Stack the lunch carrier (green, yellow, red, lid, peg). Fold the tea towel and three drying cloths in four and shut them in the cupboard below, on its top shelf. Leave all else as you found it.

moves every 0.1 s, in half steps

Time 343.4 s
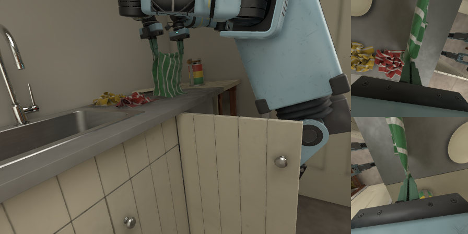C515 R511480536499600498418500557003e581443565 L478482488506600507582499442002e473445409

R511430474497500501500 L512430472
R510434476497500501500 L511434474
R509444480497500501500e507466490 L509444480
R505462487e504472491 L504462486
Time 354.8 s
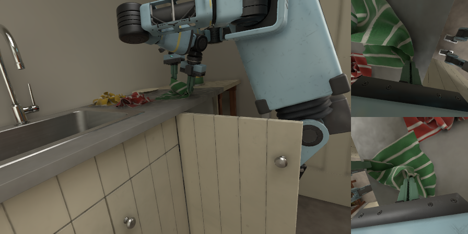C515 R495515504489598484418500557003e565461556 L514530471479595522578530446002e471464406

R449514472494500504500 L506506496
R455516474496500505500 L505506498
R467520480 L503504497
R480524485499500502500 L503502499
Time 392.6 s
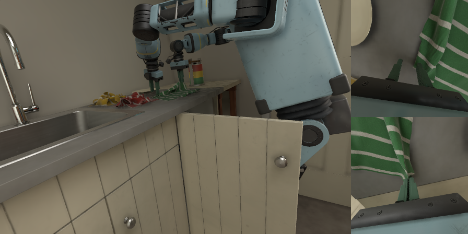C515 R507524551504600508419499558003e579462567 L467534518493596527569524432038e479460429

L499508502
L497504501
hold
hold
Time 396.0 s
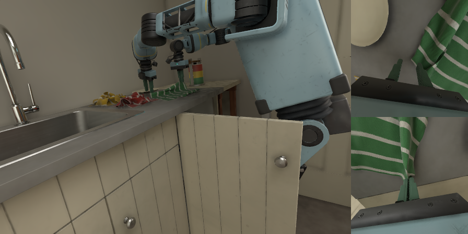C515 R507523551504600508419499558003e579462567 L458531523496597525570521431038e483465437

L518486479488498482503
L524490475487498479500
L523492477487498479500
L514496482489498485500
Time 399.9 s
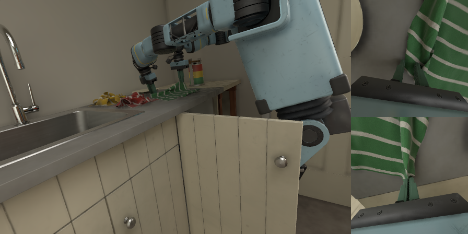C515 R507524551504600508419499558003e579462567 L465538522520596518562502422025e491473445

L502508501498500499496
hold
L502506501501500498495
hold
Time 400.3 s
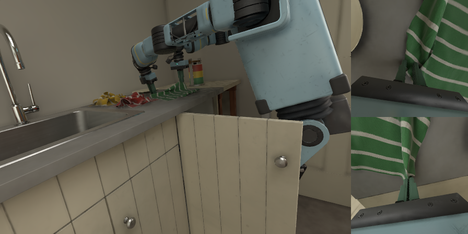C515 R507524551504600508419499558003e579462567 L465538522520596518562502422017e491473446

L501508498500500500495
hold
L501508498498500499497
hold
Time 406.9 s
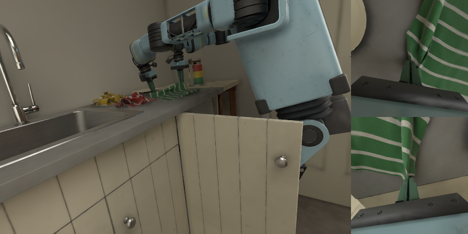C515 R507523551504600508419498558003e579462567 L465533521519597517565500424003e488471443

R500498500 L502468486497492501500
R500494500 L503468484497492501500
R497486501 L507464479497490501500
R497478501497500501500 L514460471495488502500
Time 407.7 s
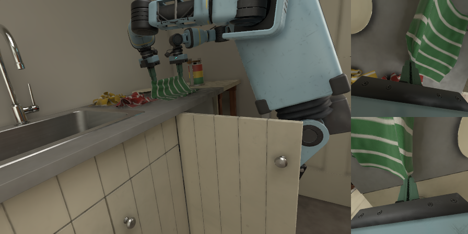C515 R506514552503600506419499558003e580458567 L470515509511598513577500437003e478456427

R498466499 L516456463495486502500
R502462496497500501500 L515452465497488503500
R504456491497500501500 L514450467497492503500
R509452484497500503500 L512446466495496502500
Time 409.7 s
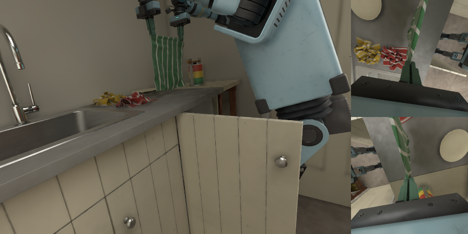C515 R513463537494600495419498558003e584435564 L477462486506600508582500443003e480427407

R503500503501500498500
hold
hold
hold
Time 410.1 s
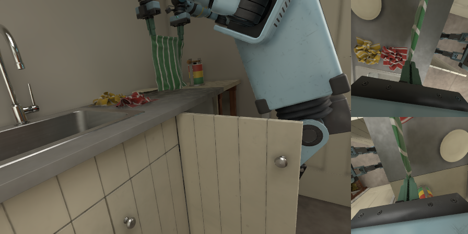C515 R513462537494600494418499558003e584435564 L477462486505600508582500443003e480427407

hold
hold
hold
hold
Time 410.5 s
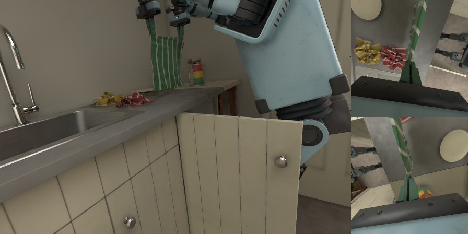C515 R513462537494600494418499558003e584435564 L477462486505600508582500443003e480427407

hold
hold
hold
hold
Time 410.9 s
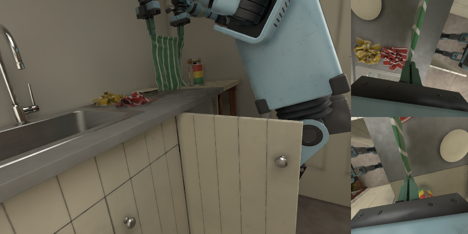C515 R513462537494600494418499558003e584435564 L477462486505600508582500443003e480427407

hold
hold
hold
hold
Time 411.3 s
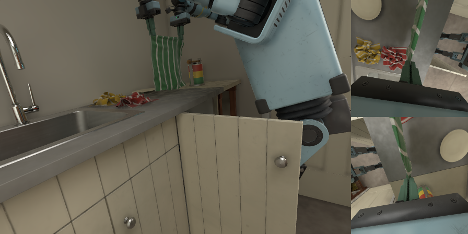C515 R513462537494600494418499558003e584435564 L477462486505600508582500443003e480427407

hold
hold
hold
hold
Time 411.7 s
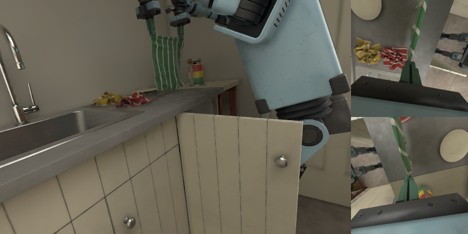C515 R513462537494600494418499558003e584435564 L477462486505600508582500443003e480427407

hold
hold
hold
hold
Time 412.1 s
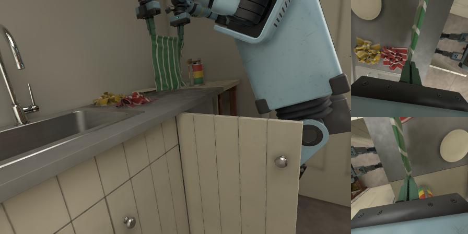C515 R513462537494600494418499558003e584435564 L477462486505600508582500443003e480427407

hold
hold
hold
hold
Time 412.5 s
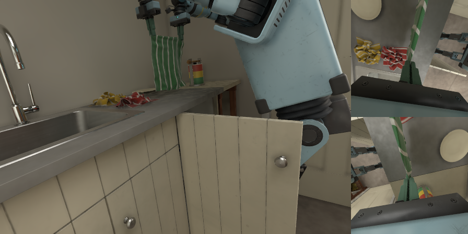C515 R513462537494600494418499558003e584435564 L477462486505600508582500443003e480427407

hold
hold
hold
hold
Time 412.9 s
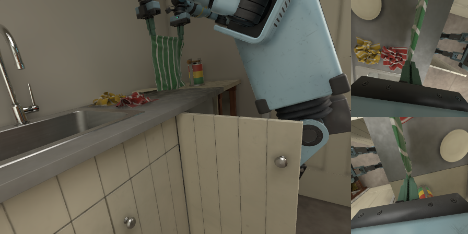C515 R513462537494600494418499558003e584435564 L477462486505600508582500443003e480427407

hold
hold
hold
hold
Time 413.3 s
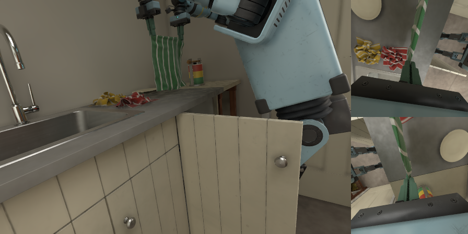C515 R513462537494600494418499558003e584435564 L477462486505600508582500443003e480427407

hold
hold
hold
R499502502 L497500501
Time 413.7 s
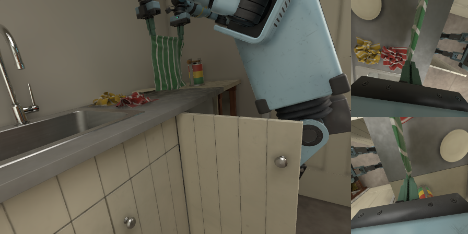C515 R513462537494600494418499558003e584435564 L477462486505600508582500443003e480427407

R498502499 L498500504
R497504497 L500500504
L502500505
R496502498
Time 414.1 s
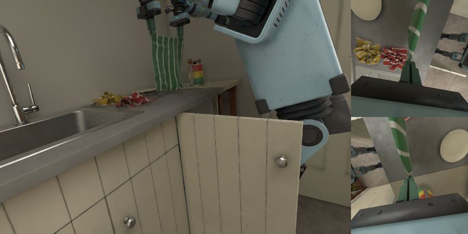C515 R512463536495600495419499558003e583435563 L478462487505600508583500443003e480426408

hold
L499500502
hold
hold
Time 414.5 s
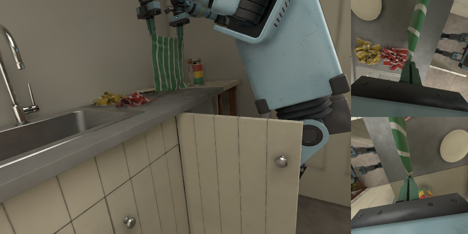C515 R512463536495600495419499558003e583435563 L478462488505600507582500443003e480426409

hold
hold
hold
R502498501
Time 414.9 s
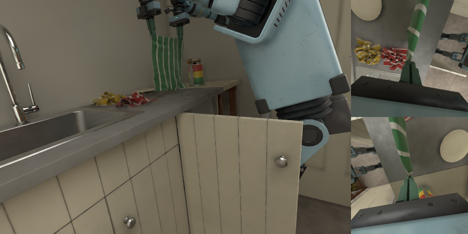C515 R512463536495600495419499558003e583435563 L478462488505600507582500443003e480426409

hold
hold
hold
hold
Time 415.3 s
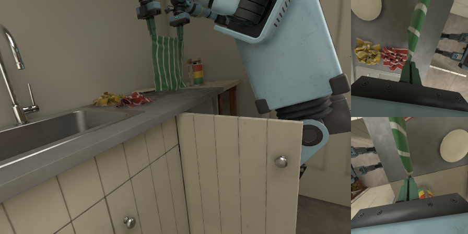C515 R512463536495600495419499558003e583435563 L478462488505600508582500443003e480426409

hold
hold
hold
R499502502 L499500502
R498504504 L498502504
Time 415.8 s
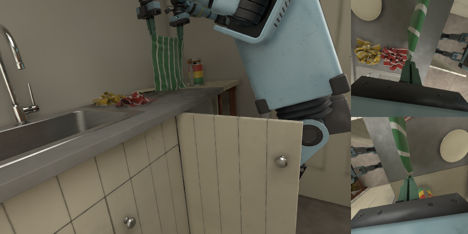C515 R512463536495600495419499558003e583435563 L478462488505600508582500443003e480426409

R497506512 L495506511
R497510518503500499500 L495510517
R494512524 L493512521
R493512525503500499500 L492514523
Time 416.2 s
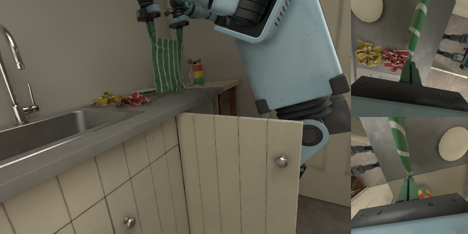C515 R511465540495600496419499558003e583436563 L476464492505600507582500443003e481428412

R493512525503500499500 L492514525
R493514525503500499500 L492514525
R493514525503500499500 L492514523
R493514525503500497500 L492514523
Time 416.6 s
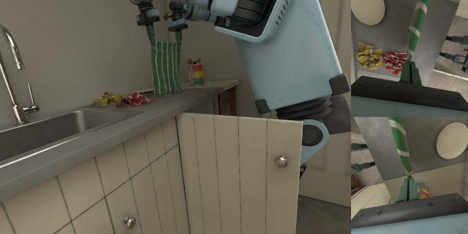C515 R509468546496600498419498558003e582438564 L475468497505600507582500443003e481430417

R494512524 L492514523
R496514520503500499500 L494514519
R498516514 L495516511
R499518508 L498518506
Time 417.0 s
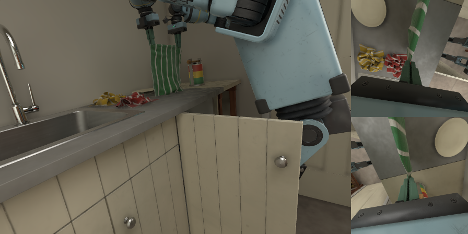C515 R509471549497600499419498558003e582440564 L474470500505600508582500443003e482432421

R498518504 L499518502
R500518500 L498518499
R503516499 L501518498
R505516498 L503516497e496502494
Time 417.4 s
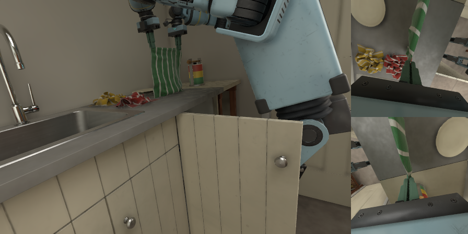C515 R509475550497600499419498558003e582442565 L474475501505600508582500443003e481434421

R509514493e508500506 L509512493e498496490
R515510489 L514508488
R519504486 L517504486
R520508484 L520508483
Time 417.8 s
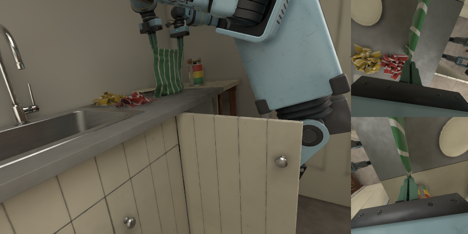C515 R512477547497600499419498558003e585442567 L477477498505600508582500443003e480433418

R520506484 L520506483
R522506485 L520506484
R522506485 L522506485
R520508484 L520506484
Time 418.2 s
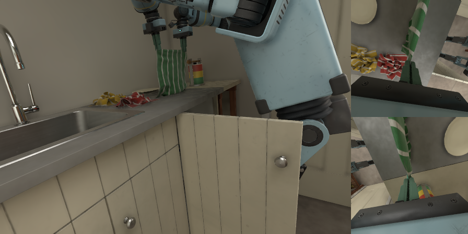C515 R516479544497600499419498558003e588443568 L482478495505600508582500443003e479433414

R520510484 L520508484
R520512484 L520512484
R520512484 L520514484
R520514484 L520514484e497496486
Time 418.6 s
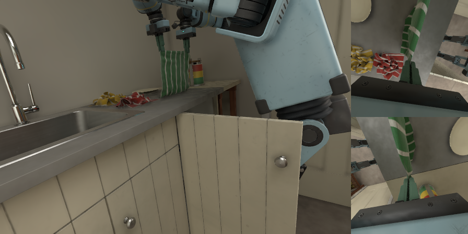C515 R521481540497600499419498558003e591444570 L486481491505600508582500443003e477434411

R522514485 L520514484
R522514485 L520512484
R519514486 L519514486
R516512487 L516512487
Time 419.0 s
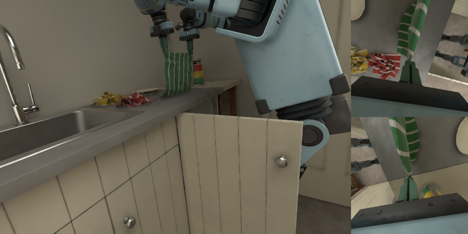C515 R525484537497600500419498558003e593446571 L490484488505600508582500443003e477434408

R510508491 L510508491
R506504496e504492500 L506504496
Re503492499
L501500498
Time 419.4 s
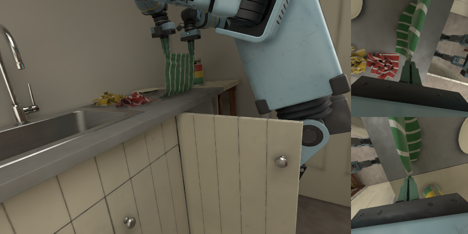C515 R526485536497600499419498558003e594445572 L492484488505600508582500443003e476434407

hold
hold
hold
hold
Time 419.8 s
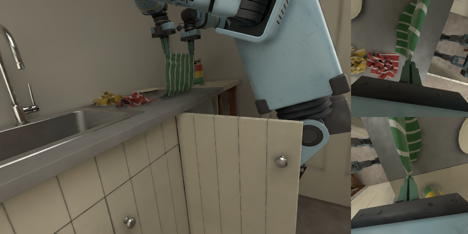C515 R526485536497600499419498558003e594445572 L492485487505600508582500443003e476434407

hold
R499498502 L497498501
R496494505 L494494504
R489486511 L489486511
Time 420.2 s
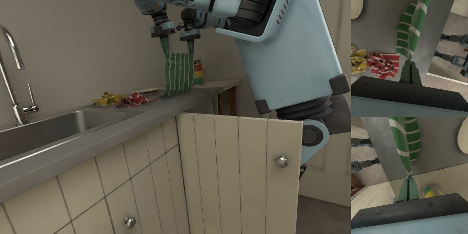C515 R525484537497600499419498558003e594445572 L491484488505600508582500443003e476434407

R483478514 L483478514
R480472517 L480472517
R477470518 L477470518
R478470521 L476470520
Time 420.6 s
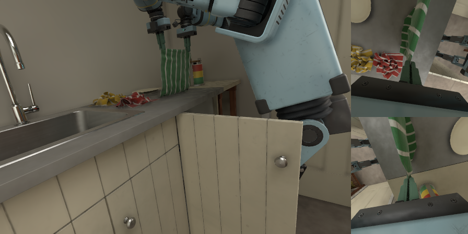C515 R521478541497600499419498558003e591443570 L486478492505600508582500443003e478433411

R477470523 L476470520
R475472522 L476472520
R475474522 L476474520e514484523
R475478522 L475478522
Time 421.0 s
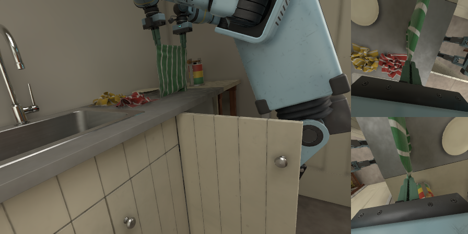C515 R515472545497600499419498558003e588441568 L481472497505600507582500443003e480431416

R477482523 L475482522
R475484522 L474486521
R475486524 L474488521
R475488524 L474488521
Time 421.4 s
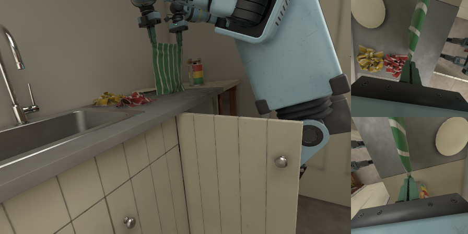C515 R511469550497600499418499558003e583439565 L476469501506600507582500443003e483430422

R475488524e483484484 L474488521
R475488522e481486483 L475488522
R475486522 L474488521
R476492520 L474492519
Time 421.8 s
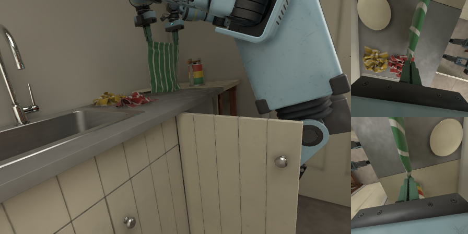C515 R504466555497600499419499558003e579437561 L470466506506600507582500443003e487431429

R479492519 L479492519
R486496513 L486496512
R492502508 L493502506
R498506504 L495506502
